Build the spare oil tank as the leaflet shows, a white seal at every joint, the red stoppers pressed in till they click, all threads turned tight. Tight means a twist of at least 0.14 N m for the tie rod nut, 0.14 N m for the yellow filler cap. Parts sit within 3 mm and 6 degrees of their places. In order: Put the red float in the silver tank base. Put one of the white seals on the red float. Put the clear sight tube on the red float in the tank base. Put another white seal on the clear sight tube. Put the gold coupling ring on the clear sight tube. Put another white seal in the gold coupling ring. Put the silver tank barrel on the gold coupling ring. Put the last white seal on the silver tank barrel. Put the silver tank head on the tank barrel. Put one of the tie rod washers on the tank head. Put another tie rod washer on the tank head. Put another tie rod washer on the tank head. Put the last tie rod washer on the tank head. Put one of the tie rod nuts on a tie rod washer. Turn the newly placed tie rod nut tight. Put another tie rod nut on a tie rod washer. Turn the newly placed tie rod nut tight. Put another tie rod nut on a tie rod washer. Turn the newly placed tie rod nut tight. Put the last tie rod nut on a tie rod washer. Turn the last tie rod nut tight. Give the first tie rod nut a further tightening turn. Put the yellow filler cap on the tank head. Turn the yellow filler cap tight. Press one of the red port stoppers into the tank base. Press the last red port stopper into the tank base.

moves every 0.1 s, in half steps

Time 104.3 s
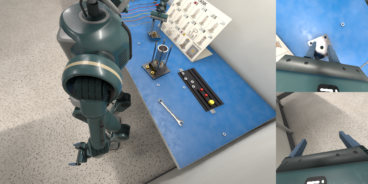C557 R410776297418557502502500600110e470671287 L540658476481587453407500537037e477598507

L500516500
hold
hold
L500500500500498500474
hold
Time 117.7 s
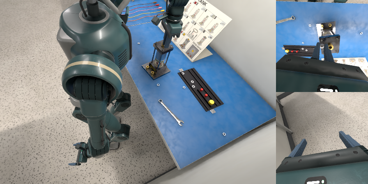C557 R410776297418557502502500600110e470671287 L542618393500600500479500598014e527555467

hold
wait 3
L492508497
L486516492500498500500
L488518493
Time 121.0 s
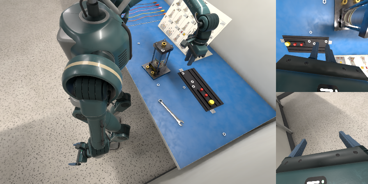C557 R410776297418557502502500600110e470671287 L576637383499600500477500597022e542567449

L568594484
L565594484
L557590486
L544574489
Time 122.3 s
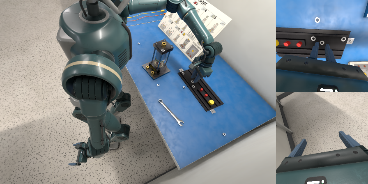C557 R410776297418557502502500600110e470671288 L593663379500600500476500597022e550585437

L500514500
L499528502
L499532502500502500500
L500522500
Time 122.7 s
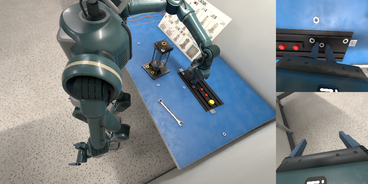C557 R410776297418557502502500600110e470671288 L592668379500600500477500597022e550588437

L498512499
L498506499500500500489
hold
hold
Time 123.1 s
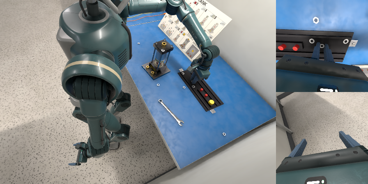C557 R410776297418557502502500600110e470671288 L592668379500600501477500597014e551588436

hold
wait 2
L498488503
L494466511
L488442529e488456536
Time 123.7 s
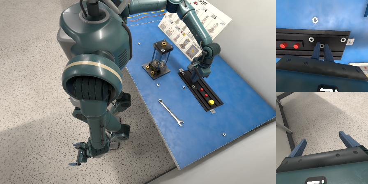C557 R410776297418557502502500600110e470671288 L592664381500600500477500597014e550586438

L479432544
L471426554
L467422556499500502500
L462422556
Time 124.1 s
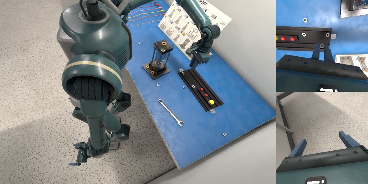C557 R410776297418557502502500600110e470671288 L587650390500600500477500597014e545576450

L457424553
L452426549
L446426547e453458557
L440430545e450462555
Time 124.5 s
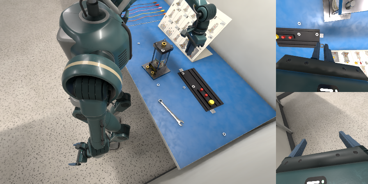C557 R410776297418557502502500600110e470671288 L576633402501600500477500597014e536567464

L434434543e448468554
L428440538e447476552
L422446533e448480548
L413460524500500503500e450486545
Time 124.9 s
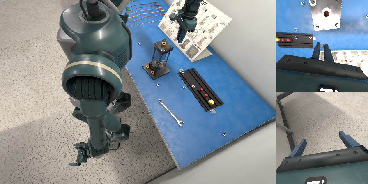C557 R410776297418557502502500600110e470671287 L560620410501600500477500597014e525562475

L413472518e455490539
L429484511e466494527
L448492505
L473500502
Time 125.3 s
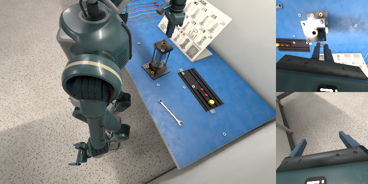C557 R410776297418557502502500600110e470671288 L547617412501600500477500597014e518560481

L490500500
hold
hold
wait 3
L492510497
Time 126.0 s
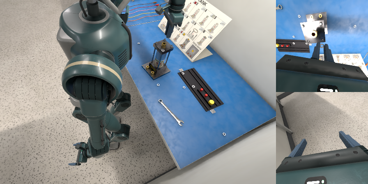C557 R410776297418557502502500600110e470671288 L546617412500600500477500597014e517560481

L485518496
L487520497
L493514500
L498512499
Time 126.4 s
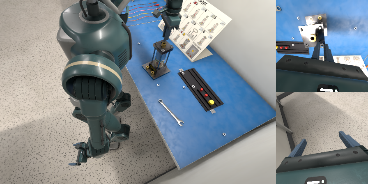C557 R410776297418557502502500600110e470671287 L544621412500600500477500597014e518561482

L500512500
L500514500
L500518500
hold
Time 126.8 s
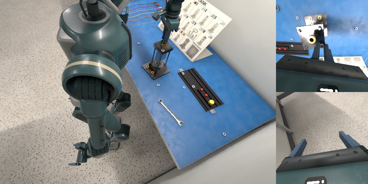C557 R410776297418557502502500600110e470671288 L544624412500600500477500597014e518562482

L500504500
hold
hold
L500500500500502500508
hold
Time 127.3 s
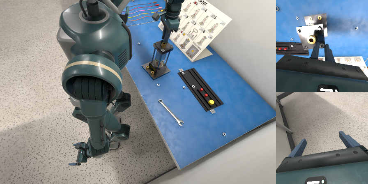C557 R410776297418557502502500600110e470671288 L544624412500600500477500597018e519563482

hold
hold
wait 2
L503476500
L510456497500498500500e492482494
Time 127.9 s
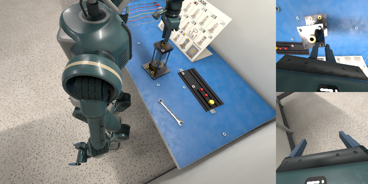C557 R410776297418557502502500600110e470671288 L544623412500600500478500598022e518562482

L541462489500496500500e509480479
L576488480500496500500e531488463
L593516471500494500500
L592538465500492500500
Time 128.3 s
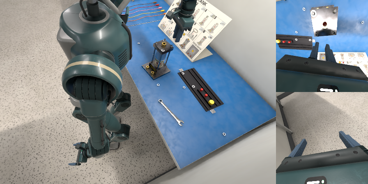C557 R410776297418557502502500600110e470671287 L559620407500600500474500597022e524560475

L583554461
L577564456500494497500
L569570453500492497500e552524439
L563574448500492497500e550528435
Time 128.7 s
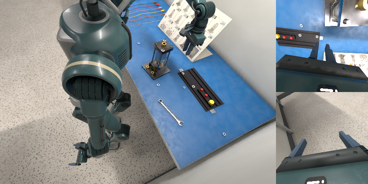C557 R410776297418557502502500600110e470671287 L573631399500600500470500595022e535565463

L557578446500494497500e549538434
L552580442500494500500e544544433
L549578439500492500500e541544423
L544576436498492499500
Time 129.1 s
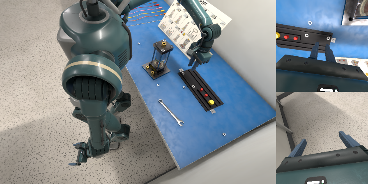C557 R410776297418557502502500600110e470671287 L585649385499600500464499593022e545573448

L538574431500494497500
L534568430500494497500
L526552440
L517536458498496499500
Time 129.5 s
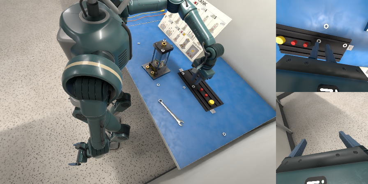C557 R410776297418557502502500600110e470671287 L591661373500600500461499592022e550583432

L508518476
hold
hold
hold
hold
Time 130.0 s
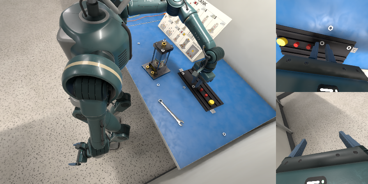C557 R410776297418557502502500600110e470671287 L592663370500600500460500592022e550585429

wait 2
L502514501
L502528501
L500532503
L502524501
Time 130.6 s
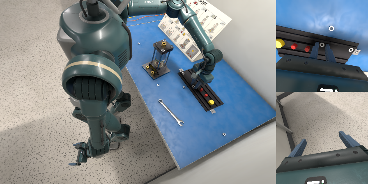C557 R410776297418557502502500600110e470671287 L592667371500600500460500592022e551588429

hold
L500506500500500500497
hold
L501506498500500500492
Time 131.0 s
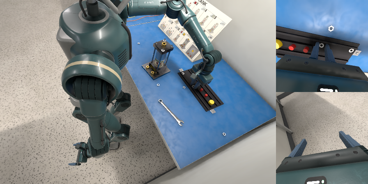C557 R410776297418557502502500600110e470671287 L592668371500600500460500592019e551588429

hold
hold
hold
hold
hold
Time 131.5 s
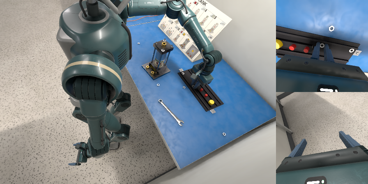C557 R410776297418557502502500600110e470671287 L592668371500600500460500592014e551589428

L498488506
L493466515
L486444535498496499500
L476434554500494500500
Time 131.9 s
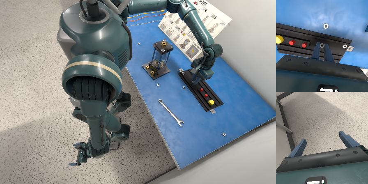C557 R410776297418557502502500600110e470671287 L590661376500600500458500591014e550584433

L469428567500492500500e477438573
L463426565500492503500
L454426563500492503500
L449426559502494501500
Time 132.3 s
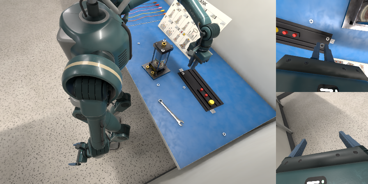C557 R410776297418557502502500600110e470671287 L582645389500600500454500589014e544572449

L444426556500494500500
L442428552499492502500
L438428548500492503500
L434428540500494503500e448460551
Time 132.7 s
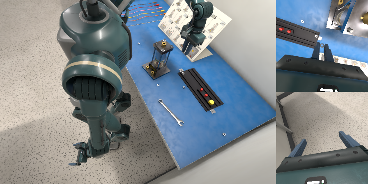C557 R410776297418557502502500600110e470671287 L570630400501600500449501586014e534564463

L428432528502494501500
L424438517502492501500
L436454501
L453472489500496503500
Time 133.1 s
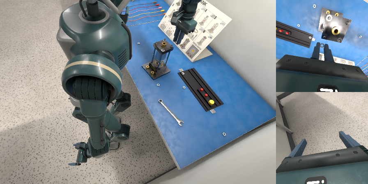C557 R410776297418557502502500600110e470671287 L557619403501600500446500584014e525557470

L476490489
L491498495
hold
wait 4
L494508495
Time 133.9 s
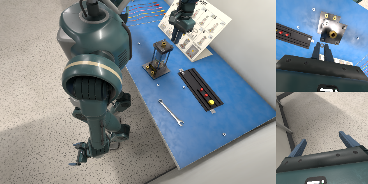C557 R410776297418557502502500600110e470671287 L554618401500600500446500584014e525556470

L487516490
L489518491500498500500
L494514495
L498512499
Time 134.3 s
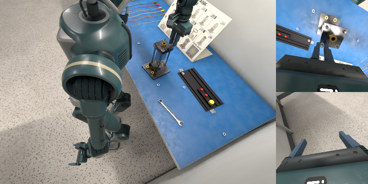C557 R410776297418557502502500600110e470671287 L552621400500600500445500583014e526557469

L499512502e498498499
L499514502
L500516500
L500510500
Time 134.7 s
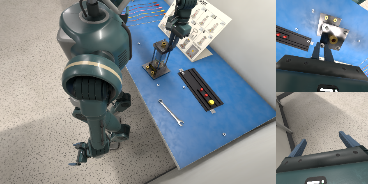C557 R410776297418557502502500600110e470671287 L552623400500600500445500583014e526557469

L500504500
hold
hold
L500500500500500500510
L500500500500500500507
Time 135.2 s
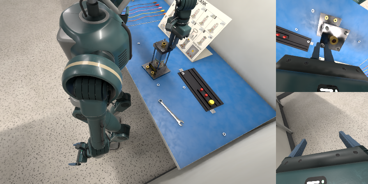C557 R410776297418557502502500600110e470671287 L552624400500600500445500583016e526557469

hold
hold
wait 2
L503476500
L510458497500502500500
